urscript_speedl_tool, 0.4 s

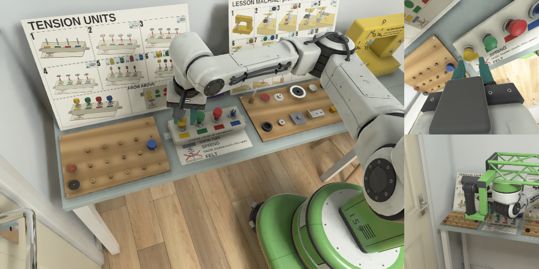R 23 614 451, 1 100 0, 100 -1 0, 34. Base. Camera 704, 10 83 54, 99 -12 0

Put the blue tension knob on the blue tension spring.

speedl(in_tool([-0.083, -0.178, 0.050, 0.01, 0.00, -1.23]), a=5)
rq_move(163)
set_base([0.000, 0.000, 0.000])
